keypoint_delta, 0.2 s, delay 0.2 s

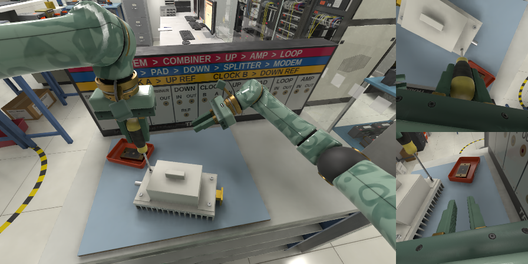R -5 365 408, -86 46 -20, -22 1 98, 20. L -144 277 271, 0 100 -1, -99 -1 -13, 29. Base. Head -7 44. Camera 493, 0 70 72, 100 0 0

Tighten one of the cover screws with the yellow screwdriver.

R500500500 L500503500530499505473499495 B500500500
